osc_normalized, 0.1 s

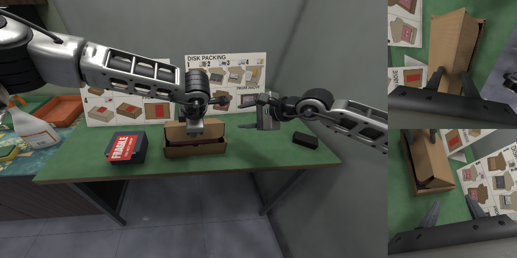R 524 -190 150, 60 50 -62, 72 -2 69, 61. L 491 -10 130, 42 2 -91, -91 -4 -42, 44. Base. Camera 122 -2 461, 74 -2 -67, -3 -100 0

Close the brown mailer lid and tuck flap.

[-0.001, -0.011, 0.011, 0.000, 0.000, 0.000, -0.11, -0.001, -0.001, -0.023, -0.004, -0.003, 0.001, 0.26, 0.000, 0.000, 0.000]
